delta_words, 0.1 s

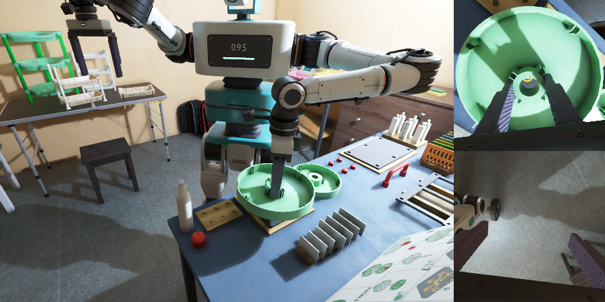R -446 176 856, 0 100 0, -98 0 21, 128. L 132 405 504, -1 100 -1, 19 1 98, 46. Base. Camera 517, 0 50 86, 100 0 0

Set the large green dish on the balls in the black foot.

R right 0 tipaway 0 L right 11 down 3 away 35 tipaway 1 cw 2 close 9 B500500500
